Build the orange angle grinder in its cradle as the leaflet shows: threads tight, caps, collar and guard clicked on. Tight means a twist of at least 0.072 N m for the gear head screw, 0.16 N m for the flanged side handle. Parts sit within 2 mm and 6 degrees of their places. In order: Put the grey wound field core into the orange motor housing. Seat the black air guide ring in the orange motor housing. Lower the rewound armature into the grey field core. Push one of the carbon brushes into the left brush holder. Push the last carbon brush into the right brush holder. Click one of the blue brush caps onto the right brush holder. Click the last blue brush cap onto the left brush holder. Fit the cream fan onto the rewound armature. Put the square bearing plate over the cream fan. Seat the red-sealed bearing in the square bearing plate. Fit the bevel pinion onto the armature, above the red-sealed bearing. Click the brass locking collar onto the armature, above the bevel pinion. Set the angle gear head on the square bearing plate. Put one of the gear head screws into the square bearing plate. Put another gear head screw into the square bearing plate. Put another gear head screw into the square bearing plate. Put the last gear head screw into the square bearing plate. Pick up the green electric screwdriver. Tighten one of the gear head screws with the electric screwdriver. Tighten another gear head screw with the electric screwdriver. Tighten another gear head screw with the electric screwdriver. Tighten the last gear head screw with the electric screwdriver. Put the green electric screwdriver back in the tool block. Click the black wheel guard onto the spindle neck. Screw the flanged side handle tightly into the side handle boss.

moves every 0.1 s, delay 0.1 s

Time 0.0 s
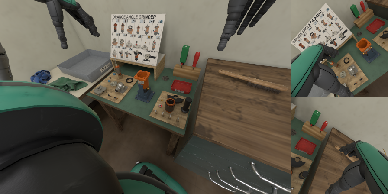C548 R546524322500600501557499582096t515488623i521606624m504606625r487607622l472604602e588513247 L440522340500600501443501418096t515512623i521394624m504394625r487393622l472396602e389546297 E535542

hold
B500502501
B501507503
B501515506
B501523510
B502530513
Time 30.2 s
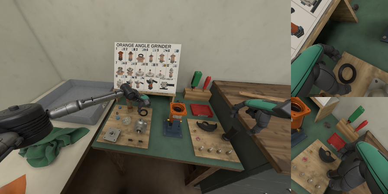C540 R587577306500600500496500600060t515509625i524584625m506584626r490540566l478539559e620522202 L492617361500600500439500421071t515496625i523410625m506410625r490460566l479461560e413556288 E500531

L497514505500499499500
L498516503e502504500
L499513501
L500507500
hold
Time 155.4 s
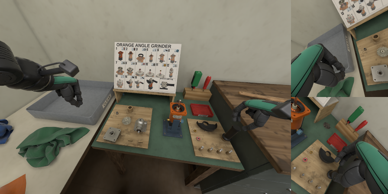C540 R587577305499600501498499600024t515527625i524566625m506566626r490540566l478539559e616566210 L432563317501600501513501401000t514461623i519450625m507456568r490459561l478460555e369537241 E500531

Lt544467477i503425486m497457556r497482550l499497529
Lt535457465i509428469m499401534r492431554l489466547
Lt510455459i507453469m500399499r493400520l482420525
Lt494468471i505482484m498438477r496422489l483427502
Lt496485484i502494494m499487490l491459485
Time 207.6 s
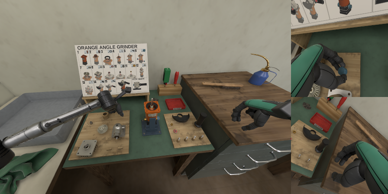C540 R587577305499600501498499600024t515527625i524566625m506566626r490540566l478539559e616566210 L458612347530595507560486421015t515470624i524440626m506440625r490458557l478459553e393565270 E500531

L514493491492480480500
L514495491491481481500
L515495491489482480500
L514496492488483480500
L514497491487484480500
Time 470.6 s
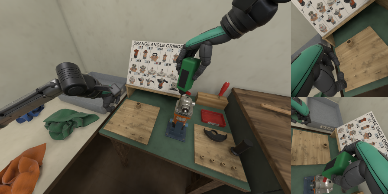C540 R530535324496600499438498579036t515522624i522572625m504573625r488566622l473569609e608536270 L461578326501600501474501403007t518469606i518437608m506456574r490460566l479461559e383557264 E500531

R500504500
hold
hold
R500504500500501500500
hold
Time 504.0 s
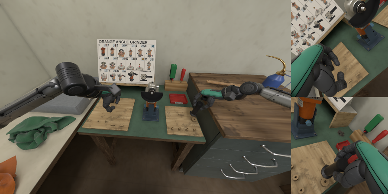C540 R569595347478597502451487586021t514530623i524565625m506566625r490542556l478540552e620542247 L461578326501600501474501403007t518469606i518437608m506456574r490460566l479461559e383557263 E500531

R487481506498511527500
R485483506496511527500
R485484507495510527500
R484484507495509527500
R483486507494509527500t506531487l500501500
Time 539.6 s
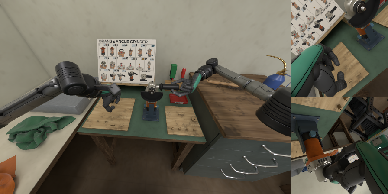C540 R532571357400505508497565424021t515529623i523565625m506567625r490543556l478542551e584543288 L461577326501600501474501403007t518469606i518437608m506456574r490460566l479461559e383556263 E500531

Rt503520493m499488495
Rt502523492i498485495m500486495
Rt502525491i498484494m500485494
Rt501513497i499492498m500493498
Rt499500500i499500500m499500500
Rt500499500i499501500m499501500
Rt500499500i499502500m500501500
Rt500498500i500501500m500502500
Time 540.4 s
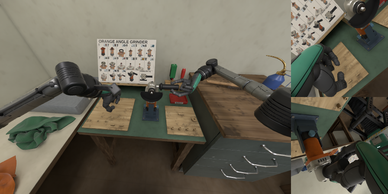C540 R531571357400504508497565424025t516528624i524567626m505569625r490543556l478542551e583544288 L461577326501600501474501403007t518469606i518437608m506456574r490460566l479461559e383556263 E500531

Rt500497500i500502500m500503500
Rt499494500i500505499m500506500r500498503l500499501
Ri500505499m501504500r500498506l501498505
Rm501501500r500498506l500498504
Ri500501500r500500503l501498504
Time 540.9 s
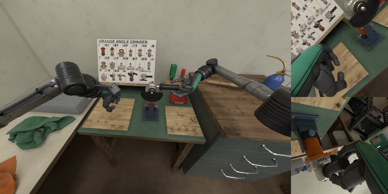C540 R531571357400504508497565424037t516522624i524574625m506574625r490540561l478540555e583544289 L461577326501600501474501403007t518469606i518437608m506456574r490460566l479461559e383557263 E500531

R501500500512500499500r500500502l500499504e517494492
R501500500531499497500r500500502
R501499499545498496500i500499500r500500502l500500503
R501498499551498495500r500500502
R501498499554498495500r500500502
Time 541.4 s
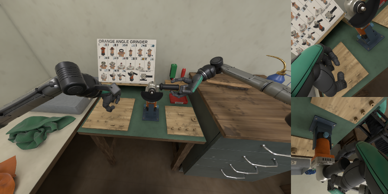C540 R531571358400504508501593463037t516521624i524573625m506573625r490540564l478539559e595541281 L461577326501600501474501403007t518469606i518437608m506456574r490460566l479461559e383556263 E500531

R500498499555498495500e535502462
R500499499555498495500
R501499499555498495500
R501499499553498496500
R500499499549498496500
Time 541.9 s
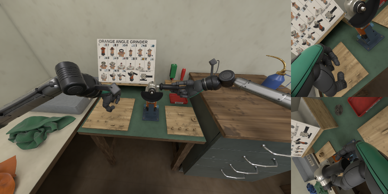C540 R531571357400504508508581559037t516521624i524573625m506573625r490540566l478539560e612544262 L461577326501600501474501403007t518469606i518437608m506456574r490460566l479461559e383556263 E500531

R500499499545498496500
R500500499541499497500
R500501500539499497500
R501501501537499497500
R503501501526500498500
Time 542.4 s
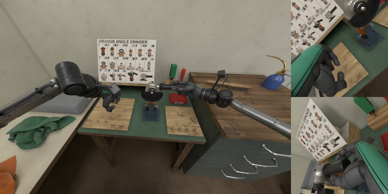C540 R531571357400505507508515599037t516521624i524573625m506573625r490540566l478539560e613560253 L461577326501600501474501403007t518469606i518437608m506456574r490460566l479461559e383556263 E500531

R503501500511501500500
hold
Rm500498500
Rt499506500i500494500m500493500
Rt499510501i500489501m500488500
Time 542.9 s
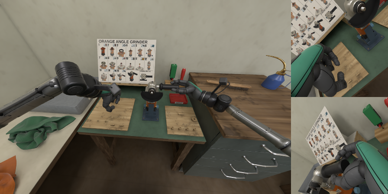C540 R532571357400505508508499600036t515521624i524572625m506572625r490540566l478539560e609571250 L461577326501600501474501403007t518469606i518437608m506456574r490460566l479461559e383556263 E500531

Rt500510501i500490501m500495500
Rt500497500i500495500
Rt501506498i499497498m500496498
Rt502519494i498491497m499489496r500500498l501501498
Rt503528491i498487496m499486495r500500497
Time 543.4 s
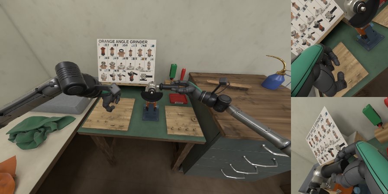C540 R532571357400505508508499600024t515525624i524564626m506566625r490540566l478539560e609571250 L461577326501600501474501403007t518469606i518437608m506456574r490460566l479461559e383556263 E500531

R500499500499500500500i498487496l501501497
R499499500488500501500t503527491m500487495r500500497e511476505
R498499500474501502500r500500497l501500498
R499499499465502503500t503529490i498487495m500486494l500500498
R500499499461502504500t504530489i498486495r500500497l500500498
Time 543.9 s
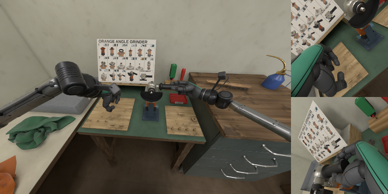C540 R531571357400504508509524597022t514527624i524563625m506565625r490540561l479540556e613561252 L461577326501600501474501403007t518469606i518437608m506456574r490460566l479461559e383556263 E500531

R500499500458502504500m499485494l500500498
R500499500455502503500m499484493r500501497l500501498
R500499500450502503500
R500499501447502504500i497485495r500501498l500501498e484483529
R499498501445503504500
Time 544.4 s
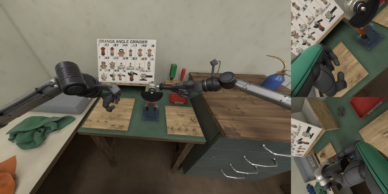C540 R532571357400504508507588546021t514528624i525563625m506565626r490541557l478541553e613544261 L461577326501600501474501403007t518469606i518437608m506456574r490460566l479461559e383556263 E500531

R499498501445503504500
R499499501446502505500t504527490i497486495r500502499l500501499
R499499501447502506500
R499498501450502505500
R499498500455502504500t504526491m499484494
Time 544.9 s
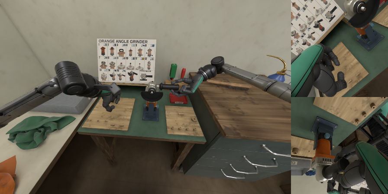C540 R532571357400505508500587450021t514528624i525564626m506566626r490543556l478542551e597540280 L461577326501600501474501403007t518469606i518437608m506456574r490460566l479461559e383556263 E500531

R499498500472502503500
hold
R500499499499500502500
hold
hold
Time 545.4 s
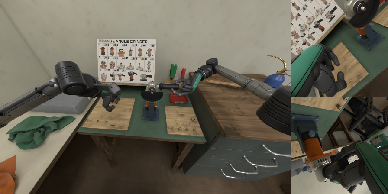C540 R531571357400505508497565424021t516528624i525564626m505565626r490543556l478542551e583542288 L461577326501600501474501403007t518469606i518437608m506456574r490460566l479461559e383556263 E500531

Rt501520494i497488496m500489496
Rt500507499i499496499m500496499
Rt500499500i500501500m500501500
Rt500499500m500501500
Rt500498500i500501500m500501500
Rt500498500i500501500m500502500
Rt500495499i500506499m500505499r500499501l500499501
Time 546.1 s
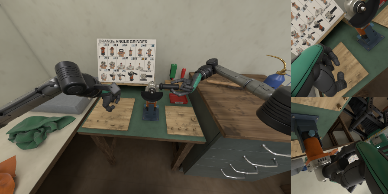C540 R531571357400504508497565424027t516526624i525567626m506568626r490543556l478542551e583543288 L461577326501600501474501403007t518469606i518437608m506456574r490460566l479461559e383556263 E500531

Rt499495500i499508499m500507499r500499502l500500503
Rm500504500r500498506l500499504
Ri499501500m501501500r500499504l501498506
R500500500503500499500r500497504
R500500500519499498500r500498503l501500502
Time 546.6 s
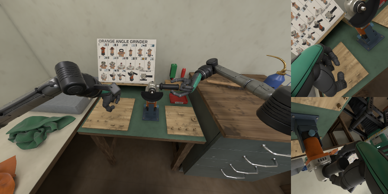C540 R531571357400504508497566425038t516520624i524574625m506573625r490541561l478540556e583543288 L461577326501600501474501403007t518469606i518437608m506456574r490460566l479461559e383556263 E500531

R500499499537498497500i500499500r500499503l500500502
R502498499548498496500
R502499499553498495500
R501499499554498495500r500501501l501499501e539500460
R500499499555498495500r500501501
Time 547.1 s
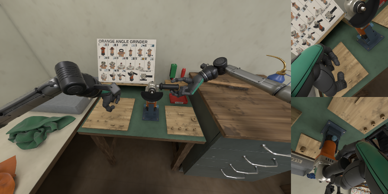C540 R531571358400504508504599490038t516520624i524573625m507573625r490539564l478540559e601542276 L461577326501600501474501403007t518469606i518437608m506456574r490460566l479461559e383556264 E500531

R500499499555498495500r500501501
R500500498555498495500
R501499498551498496500
R501500499546498496500
R500500499543498496500
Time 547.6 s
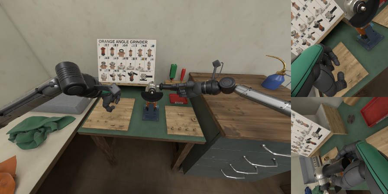C540 R531570357400504507508563577038t516520624i524573625m507573625r490540566l479539560e614547258 L461577326501600501474501403007t518469606i518437608m506456574r490460566l479461559e383557263 E500531

R500501500541499497500
R500501500540499497500
R502502500533500498500
R503502500518501499500
hold
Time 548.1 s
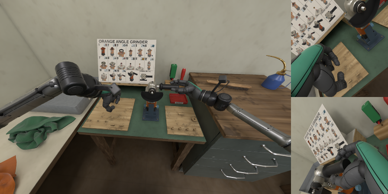C540 R531571357400505508508500600038t516520624i524573625m507573625r490540566l479539560e609570250 L461577326501600501474501403007t518469606i518437608m506456574r490460566l479461559e383556263 E500531

R500500500501500501500
R500500500t499505500i500496500m500496500
Rt499510500i500490500m500490500
Rt500503500i500498500m500499500
Rt501513497i499494499m499494498r500500499l500501498
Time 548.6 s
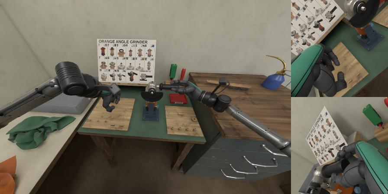C540 R532571357400504508508499600026t515526625i524567626m507568626r490540566l479539560e609571250 L461577326501600501474501403007t518469606i518437608m506456574r490460566l479461559e383556263 E500531

Rt502525491i498489496m499489495r500500497l500500497
Rt503532487i498485495m499484494
R500500500495500500500t502523492i499490497m500489496r500500497l501500497
R499500500481500501500t502522493r500500497e515464508
R499500500469501503500l501501498
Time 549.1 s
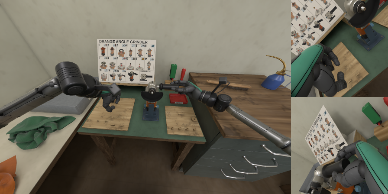C540 R531571357400504508508505600022t515529624i524565625m506567625r490540562l479539556e609570251 L461577326501600501474501403007t518469606i518437608m506456574r490460566l479461559e383557264 E500531

R500500500463502503500t502522492m500488496r500500497l500500498
R500500500459502503500l500500498
R500500500456502503500t503523492i498489497m499487495r500501497l500500498
R500500500452502504500t503521492i498490497m499488495l500501498
R500500500448503504500r499501498e487482527
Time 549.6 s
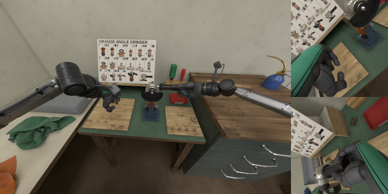C540 R531571357400504508508571570022t515530624i524565625m506568625r491541558l479540553e615547258 L461578326501600501474501403007t518469606i518437608m506456574r490460566l479461559e383557263 E500531

R500500500446503504500t502524491i498488496m500486495r499501499l500501499
R500500500445502504500t502528489i497486495m499485494l500501499
R500500500445502505500t503531487i497484495m499483493r500502499
R499500499446502505500e463495538
R499499499448501505500
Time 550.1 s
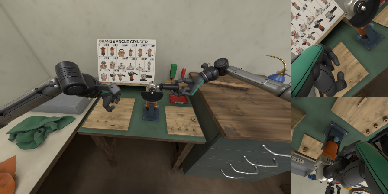C540 R531571358401504509502597477021t515530623i523565625m506567625r490542556l478541551e603541274 L461577326501600501474501403007t518469606i518437608m506456574r490460566l479461559e383556263 E500531

R500498499450501504500
R500498499464501503500
R500498498484501502500
Rt502527489i498486495m500485494
Rt500520493i498489497m500488496l500501500
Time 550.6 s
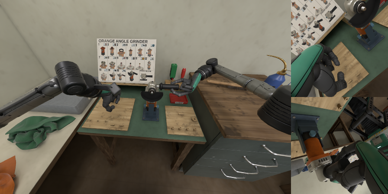C540 R531571357400505508497565424021t516530623i524565625m506567625r490543556l478541551e584542288 L461577326501600501474501403007t518469606i518437608m506456574r490460566l479461559e383556263 E500531

Rt501525490i498487495m500486494
Rt501526490
R500498499500500500500t500513496i499493498m500493498
Rt500499500i500500501m499500500l500499500
Rt500499500i500501500m500501500
Rt500498500i500501500m500501500
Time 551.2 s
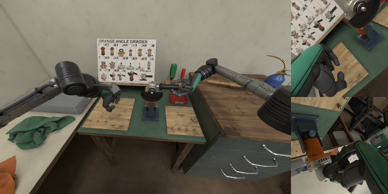C540 R531571357400505508497565424025t517528624i524567626m506569625r490543556l478542551e584542288 L461577326501600501474501403007t518469606i518437608m506456574r490460566l479461559e383556263 E500531

Rt499498500i499501500m500502500
Rt499497500i499502500m500503500
Rt499494500i499505499m500505500r500499502l501500501
Ri500505499m500502500r500498506l501498505
Rt499496501i500503500r500499504l501499504
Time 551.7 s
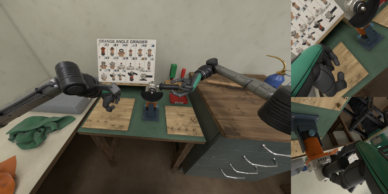C540 R531571357400505508497565424034t516523624i524572625m506573625r490542557l478541552e584542288 L461577326501600501474501403007t518469606i518437608m506456574r490460566l479461559e383556263 E500531

Ri500500501r500497504
R500500500513499499500i500499500r500498504l501498503
R500500500532498497500i500499500l501498503
R501499499546498496500
R502499499552498496500r500501501l500500501
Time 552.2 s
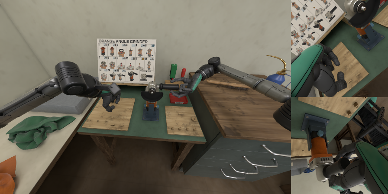C540 R531571357400505508500585447038t515520625i524573625m506573625r490539564l479538558e591541284 L461577326501600501474501403007t518469606i518437608m506456574r490460566l479461559e383556263 E500531

R502499499555498495500r500501501l500501501
R501498499555498495500r500501501
R500498499555498495500r500500501l500501501
R500499499555498495500l500500501
R500500499553498495500
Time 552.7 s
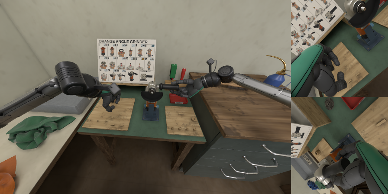C540 R531571357400504508507590544038t515520625i524573625m506573625r490540566l479539559e610544265 L461577326501600501474501403007t518469606i518437608m506456574r490460566l479461559e383556263 E500531

R500500499549498496500
R500500499545498497500
R501501500542499497500
R500501500540499497500
R502501501536500497500
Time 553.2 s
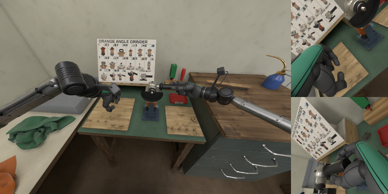C540 R531570357400505507508525596038t515520625i524573625m506573625r490540566l479539560e614556254 L461577326501600501474501403007t518469606i518437608m506456574r490460566l479461559e383556263 E500531

R503502501522501499500e486534492
hold
hold
Rt500505500i500496500m500497500
Rt500510500i500491500m500492500
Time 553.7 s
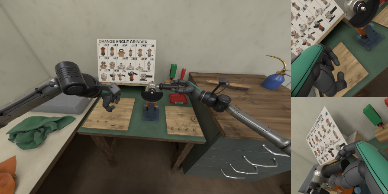C540 R531571357400505509508499600036t515521625i524572625m506572625r490540566l479539560e609570250 L461577326501600501474501403007t518469606i518437608m506456574r490460566l479461559e383556263 E500531

Ri500491500m500491500
Rt500511498i499495499m500495499r500500499l500500499
Rt502522492i499492497m500492496r500500497l500500498
Rt503534485i498486494m500486493l501500497
R500499500497500500500t504534485i498485495m499485493r500500497
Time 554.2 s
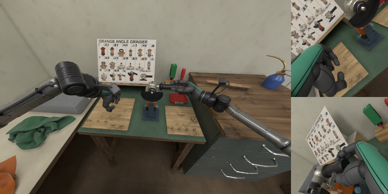C540 R531571357400504508508499600023t516529624i524565625m506567625r490540564l479539558e609570250 L461577326501600501474501403007t518469606i518437608m506456574r490460566l479461559e383556263 E500531

R500499500484500501500t503534485i498483494m499483493r500500497l501501497
R499499500471501503500r500500497
R500499500464502503500r500500497l500500498
R500499500460502503500r500500497l500500498
R501500500457502503500
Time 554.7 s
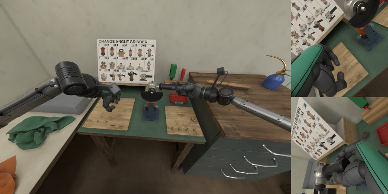C540 R531571357400504508509548587021t514530624i525564625m506567625r491540559l479539554e615550256 L461577326501600501474501403007t518469606i518437608m506456574r490460566l479461559e383556263 E500531

R501500501453502504500
R500500501448502504500t506533485m500482492r499501499l500501498
R500500500446503504500
R500500500445503504500e476488534
R500500500445502505500r500501499l500501499
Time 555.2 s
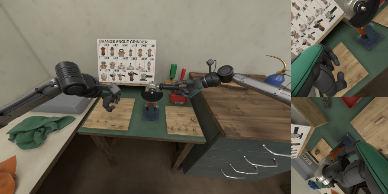C540 R531571357400504509506597521021t514530624i525565625m507567625r490540557l479541552e610543265 L461577326501600501474501403007t518469606i518437608m506456574r490460566l479461559e383556263 E500531

R500499500446502505500
R500500500447502505500
R500499500449502505500t506533485i496483494r500502499
R500499499460501504500
R500499499480500502500
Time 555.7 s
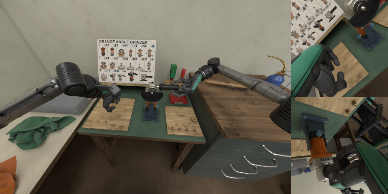C540 R531571358400505509497573431021t515530624i525565625m507567625r490542556l478541551e590542285 L461578326501600501474501403007t518469606i518437608m506456574r490460566l479461559e383557263 E500531

hold
hold
hold
Rt503519494i498490497m499490496
Rt500502500i500499500m500499500
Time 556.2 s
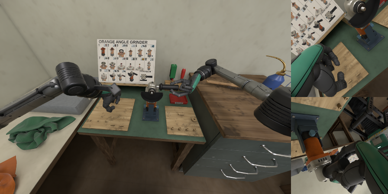C540 R531571358400504508497565424021t516530624i524565625m507567625r490543556l478541551e583543289 L461578326501600501474501403007t518469606i518437608m506456574r490460566l479461559e383557263 E500531

Rt500499500i500501500m500501500
Rt499499500i500501500m500501500
R500499499t499499500i500502500m500502500
Rt499498500i500502500m500502500
Rt499492500i499506500m500506500r500499502l500499501
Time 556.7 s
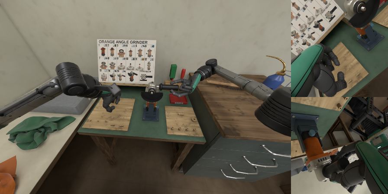C540 R531571357400504508497565424027t516527624i525569626m507570625r490543556l478541551e583543289 L461578326501600501474501403007t518469606i518437608m506456574r490460566l479461559e383557263 E500531

Rt499493500m500504500r500498506l500498505
Rt500496500i499502500m500501500r500499505l500499504
Rr500499503l501498504
R500500500509500499500r500500502l501499504
R500500500528499497500r500500502l501500504
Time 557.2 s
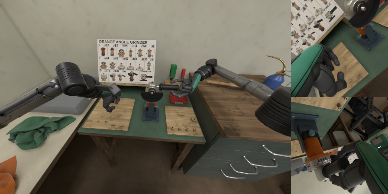C540 R531571357400504508497566425037t515521624i524573626m507573625r490541561l478539556e583543289 L461578326501600501474501403007t518469606i518437608m506456574r490460566l479461559e383557263 E500531

R501499499544498496500r500500502
R502498499551498496500r500500502
R501498499554498495500r500500502l500500501
R500499499555498495500
R500499499555497495500r500499501e530505462
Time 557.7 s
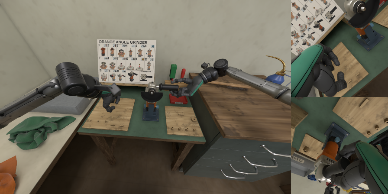C540 R531571358400504508505599511037t515521624i524572626m507573625r490541565l479539560e607544270 L461578326501600501474501403007t518469606i518437608m506456574r490460566l479461559e383557263 E500531

R501499499555498495500r500499501
R500499499553498495500
R500499498549498496500
R500500499546498497500
R500501500543498497500
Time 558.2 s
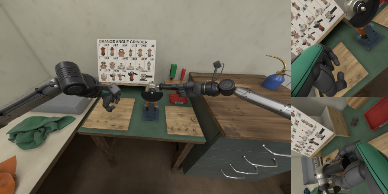C540 R531570357400504507508556582037t515521624i524572626m507573625r490540566l479539560e614549257 L461577326501600501474501403007t518469606i518437608m506456574r490460566l479461559e383556263 E500531

R500501500541499496500
R501501500538500497500
R503502501524500499500
R503502501509501500500
hold
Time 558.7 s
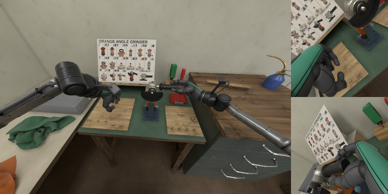C540 R531571357400505508508500600037t515521624i524572626m507573625r490540566l479539560e609570250 L461577326501600501474501403007t518469606i518437608m506456574r490460566l479461559e383556263 E500531

R499500499501500501500t500502500i500497500m500498500
Rt500508500i500492500m500493500
R500500500t500512500i500489500m500488500
Rt500507499i500496499m499497499l500500499
Rt501518494i499492497m499493496r500500498l500500498
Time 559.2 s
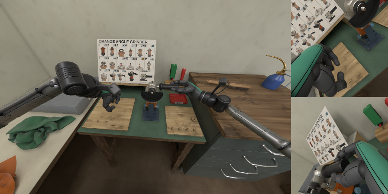C540 R531571357400504508508498600025t515526625i524565626m507567626r490540566l479539560e608572250 L461577326501600501474501403007t518469606i518437608m506456574r490460566l479461559e383556263 E500531

Rt503531488i498487495m499487494r500500497l501500497
R500500500498500500500t504534485i497484494m499484493
R500499500487500501500i497483494m499483493r500500497l501501497
R499499500475501502500t504533486r500500497
R500500500469502502500r500500497l500500498
